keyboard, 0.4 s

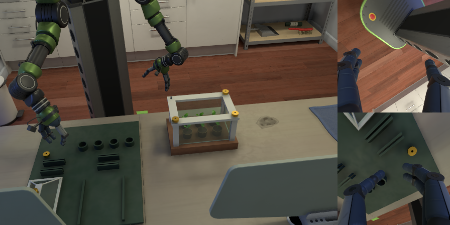R -444 795 833, 1 100 0, -90 1 43, 36, tips 0 -27 146, 12 26 147, -12 26 147. L -98 936 1428, -31 94 13, -86 -34 38, 126, tips 0 75 145, 12 -74 147, -12 -74 147. Base. Camera 1640, -2 63 78, 100 3 0

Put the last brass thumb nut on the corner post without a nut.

R> a42 f21 s1 q1
